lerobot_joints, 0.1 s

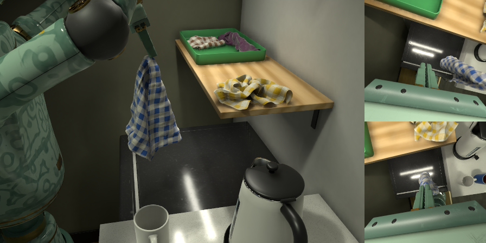R joints 121 12 -80 95 -127 125 40, 430 -1 458, 34 1 -94, -1 -100 -1, 2. L joints 130 49 -92 114 142 -116 -74, 427 208 450, 34 0 -94, 2 -100 0, 3. Torso joints 405. Base. Camera 348 -768 679, 18 86 -48, 98 -21 -1
{"right_j1.pos": 120.6, "right_j2.pos": 12.3, "right_j3.pos": -79.9, "right_j4.pos": 94.7, "right_j5.pos": -126.6, "right_j6.pos": 125.1, "right_j7.pos": 40.4, "right_grip.pos": 2, "left_j1.pos": 130.1, "left_j2.pos": 48.7, "left_j3.pos": -92.1, "left_j4.pos": 114.2, "left_j5.pos": 142.3, "left_j6.pos": -116.3, "left_j7.pos": -74.3, "left_grip.pos": 3, "t1.pos": 405.4, "forward.pos": 0.0, "left.pos": 0.0, "turn_left.pos": 0.0}

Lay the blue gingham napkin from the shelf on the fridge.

{"right_j1.pos": 120.6, "right_j2.pos": 12.3, "right_j3.pos": -79.9, "right_j4.pos": 94.7, "right_j5.pos": -126.6, "right_j6.pos": 125.1, "right_j7.pos": 40.5, "right_grip.pos": 2, "left_j1.pos": 130.3, "left_j2.pos": 46.0, "left_j3.pos": -95.3, "left_j4.pos": 113.2, "left_j5.pos": 143.4, "left_j6.pos": -115.6, "left_j7.pos": -67.8, "left_grip.pos": 14, "t1.pos": 405.4, "forward.pos": 0.2, "left.pos": 0.0, "turn_left.pos": 0.0}
